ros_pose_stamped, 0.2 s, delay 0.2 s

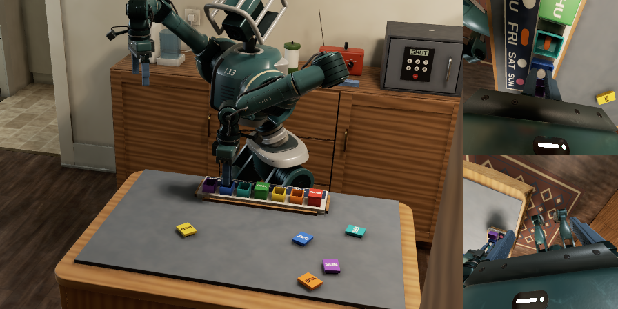R 415 31 296, 0 0 -100, 0 -100 0, 110. L 255 377 70, 1 0 -100, 57 82 0, 17. Base. Camera 874 1857 905, -36 -83 -43, -92 38 3
right_pose: {position: {x: 0.4154, y: 0.0308, z: 0.2959}, orientation: {x: -1.000, y: 0.000, z: 0.000, w: 0.000}}
right_gripper: {position: 0.1100}
left_pose: {position: {x: 0.2546, y: 0.3771, z: 0.0703}, orientation: {x: 0.299, y: 0.954, z: -0.001, w: 0.005}}
left_gripper: {position: 0.0166}
base: {forward: 0.0000, left: 0.0000, turn_left: 0.000}

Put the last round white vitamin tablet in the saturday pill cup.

right_pose: {position: {x: 0.4153, y: 0.0311, z: 0.2959}, orientation: {x: -1.000, y: 0.000, z: 0.000, w: 0.000}}
left_pose: {position: {x: 0.2546, y: 0.3774, z: 0.0598}, orientation: {x: 0.299, y: 0.954, z: -0.001, w: 0.005}}
left_gripper: {position: 0.0140}
